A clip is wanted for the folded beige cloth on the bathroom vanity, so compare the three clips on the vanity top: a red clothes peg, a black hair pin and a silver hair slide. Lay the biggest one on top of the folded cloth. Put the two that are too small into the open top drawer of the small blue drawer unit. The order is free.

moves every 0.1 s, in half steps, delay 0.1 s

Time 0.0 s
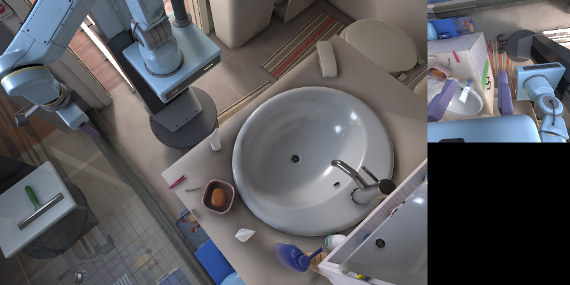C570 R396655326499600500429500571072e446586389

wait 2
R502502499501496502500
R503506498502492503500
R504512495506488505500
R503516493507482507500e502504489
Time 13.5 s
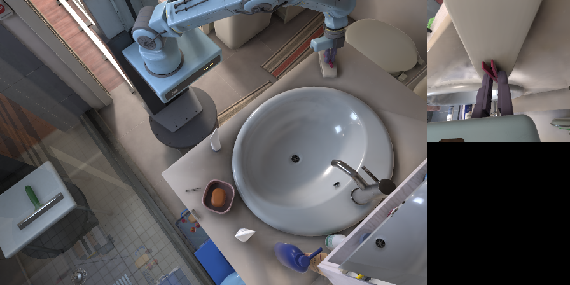C570 R594718406511590458597500525010e520635406

R500500500500500500509
hold
hold
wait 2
R502476499500500497500
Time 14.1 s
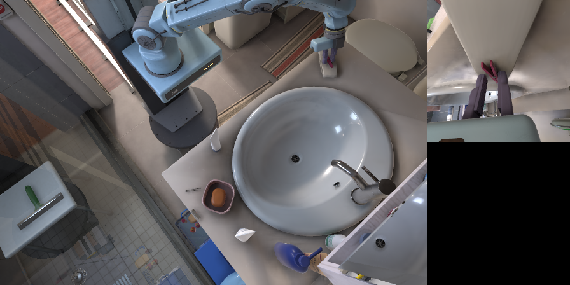C570 R594718406511590458597500525019e520635406

R499450496500502493500
R492432479499506488500
R486432456502510486500
R476448428508520480500
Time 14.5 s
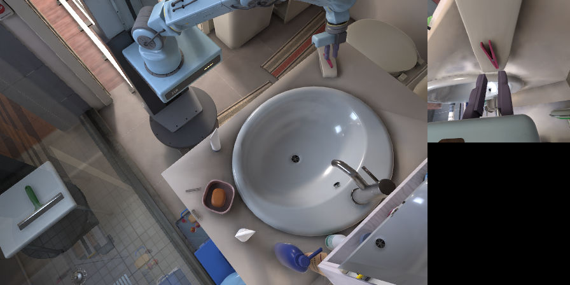C570 R594709404515589457597495523019e516628405

R468472410512528475500e448456434
R464482400514530475500e445464429
R463482399514530475503e443466433
R462482402514530475500
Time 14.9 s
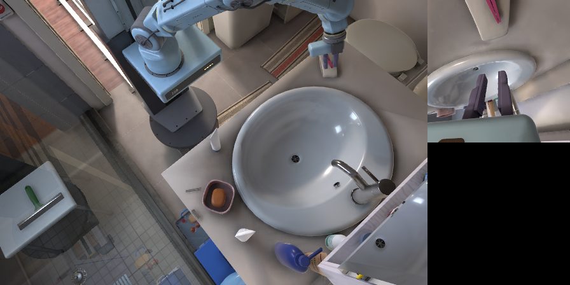C570 R587701385522589460597477504019e505618393

R464484400516530474500
R464484400517530476500
R464482400518530477500
R465482402518530477500
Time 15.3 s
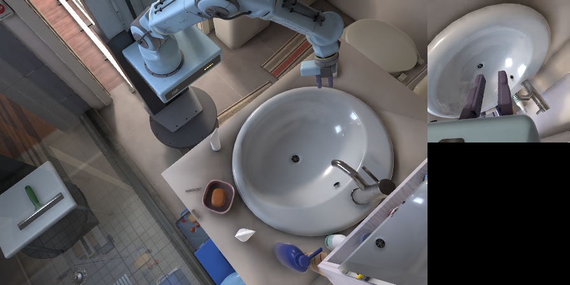C570 R580697366530588464591462482022e492612380

R464484400518530477500e444494444
R462482402518528477500e442498443
R460484401518528477500e442500445
R456486403521530478500
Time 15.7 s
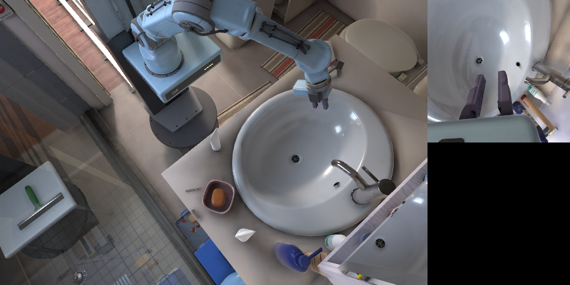C570 R571693342539587469574451454022e480611368

R452488407521530478503
R443490408521528478503
R439492413522528479500
R432496418523526481500e420518446
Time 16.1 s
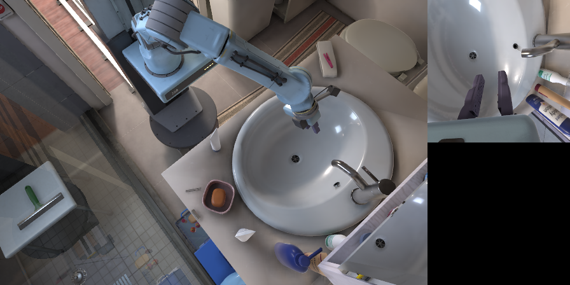C570 R561690324546584472555448434024e466611358

R427498421523526481500e413522446
R418500426520518486500e411526450
R418504436517510493500e416528457
R412508442515508497500e415528462
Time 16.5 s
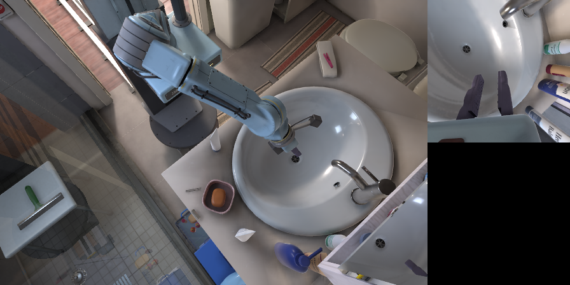C570 R543690304553582477532456416025e448616347

R406510446515506497500
R403514453515506497500
R402516459516506498500
R401518467514506500500
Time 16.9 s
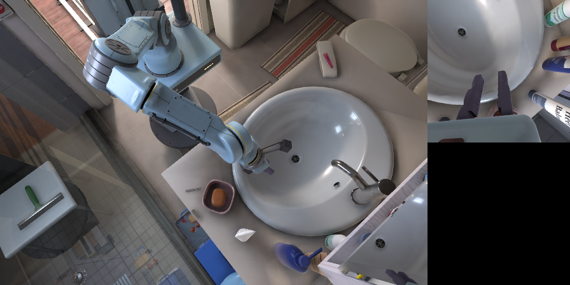C570 R523692293555582484526465410025e429622340

R398520469514508500503e418528492
R396522473516508498500
R398520474516508498500
R398520474514506500500
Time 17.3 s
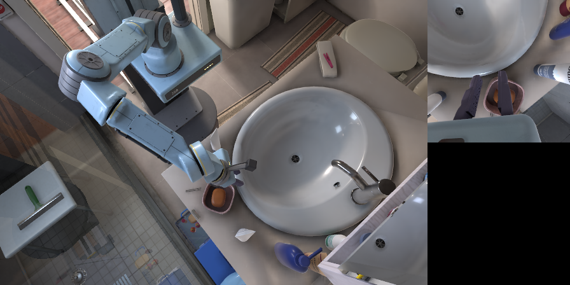C570 R503696287554583490522475406028e412628338

R397520475514506500500e431532502
R397522475516508498500
R399526478516508498500
R410542487514506500500
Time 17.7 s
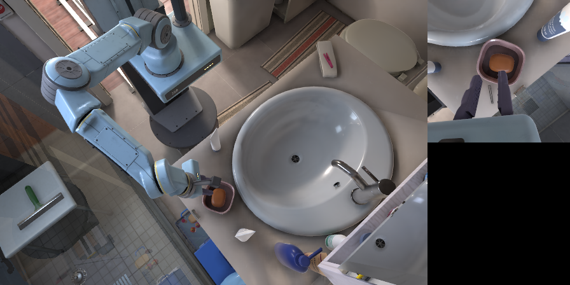C570 R477701281555583498515487402028e396634339

R430556498513504501500
R461562510511502502500e472538495
R488558518508500501500
R501544519507498500500
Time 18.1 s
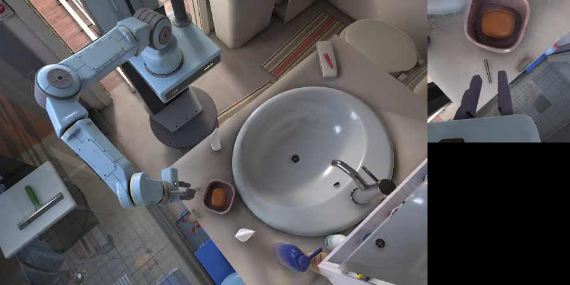C570 R462711280555583504512497401028e388642339

R505526514
R503514508
hold
hold
